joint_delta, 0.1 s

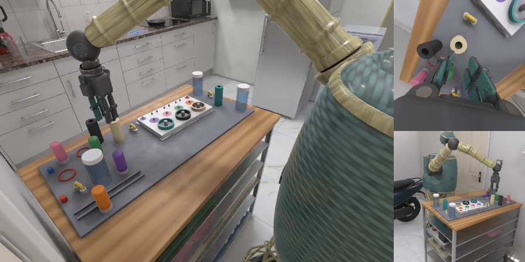R joints 131 3 40 84 -37 -61 -54, 794 73 156, 0 -1 -100, -98 -19 0, 34. Torso joints 586. Base. Camera 168 403 546, 47 -65 -60, -82 -57 -2

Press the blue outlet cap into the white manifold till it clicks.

R468464528436497476438500 B500500500
